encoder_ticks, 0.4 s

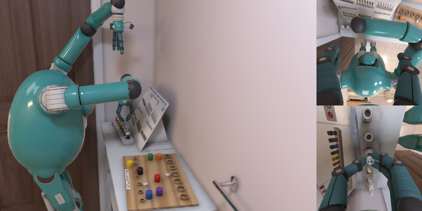R joints 99 27 -79 94 -82 85 86, 378 49 114, -7 0 -100, -100 -1 7, 7, tips 0 -13 144, 12 12 147, -12 11 146. L joints 148 37 -84 62 -42 114 -24, 340 -3 528, 0 0 -100, 0 -100 0, 126, tips 0 75 145, 12 -74 147, -12 -74 147. Torso joints 486. Base. Camera 30 -1487 723, 32 89 -32, 94 -33 3
3176,2356,1154,3114,1120,3015,3024,7,0,-13,144,12,12,147,-12,11,146,3731,2465,1092,2749,1571,3343,1776,126,0,75,145,12,-74,147,-12,-74,147,486,0,0,2048

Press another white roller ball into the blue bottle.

3176,2350,1153,3108,1115,3010,3025,0,0,4,137,12,-2,141,-12,-2,141,3730,2465,1092,2750,1571,3343,1776,126,0,75,145,12,-74,147,-12,-74,147,486,0,0,2048
